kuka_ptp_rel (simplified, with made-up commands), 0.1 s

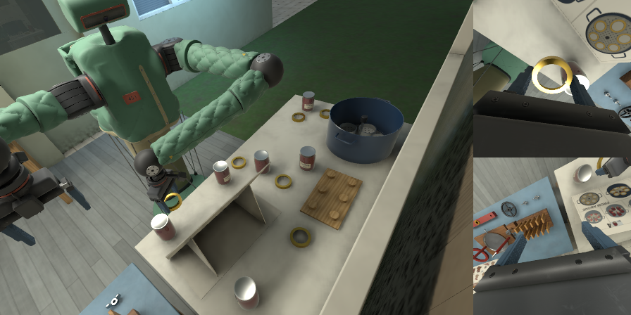R joints 118 68 -101 111 -75 101 -136, 664 -421 1204, 0 0 -100, 0 100 0, 110. L joints 94 11 -103 112 89 -78 134, 560 -174 917, 0 1 -100, 55 -83 -1, 71. Torso joints 654. Base. Camera 1180 -261 1621, -60 40 -70, 66 74 -14

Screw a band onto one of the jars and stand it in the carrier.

R: PTP_REL {A1 0.08, A2 -0.05, A3 0.04, A4 -0.04, A5 0.07, A6 0.10, A7 0.03}
L: PTP_REL {A1 0.07, A2 -1.76, A3 0.53, A4 -2.06, A5 0.87, A6 -0.47, A7 4.06}
L: GRIP(60.6)
SET_torso({t1 -1.3})
